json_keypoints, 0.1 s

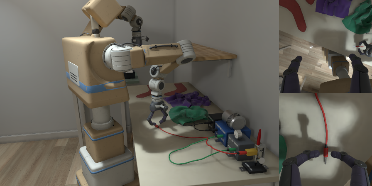R 271 -162 19, 0 0 -100, -100 0 0, 26, tips 0 -22 130, 0 21 131. L 343 161 343, 0 0 -100, 0 -100 0, 126, tips 0 75 146, 0 -74 147. Base. Camera -366 -1106 581, 47 83 -31, 86 -50 -5
{"right": {"points": [271.0, -162.1, 138.8, 293.5, -161.9, 18.7, 247.5, -162.1, 18.9], "thumb": [0.0, -22.0, 129.8], "index": [0.0, 20.6, 130.5]}, "left": {"points": [343.7, 160.7, 463.4, 343.5, 87.6, 343.4, 343.5, 233.7, 343.3], "thumb": [0.0, 74.6, 146.0], "index": [0.0, -74.0, 146.6]}, "base": [0.0, 0.0, 0.000]}

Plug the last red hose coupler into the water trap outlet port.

{"right": {"points": [271.0, -163.3, 122.5, 290.8, -163.2, 2.5, 250.8, -163.2, 2.5], "thumb": [0.0, -16.0, 129.8], "index": [0.0, 15.5, 130.5]}, "left": {"points": [344.0, 160.4, 463.3, 343.8, 87.3, 343.4, 343.7, 233.4, 343.3]}}
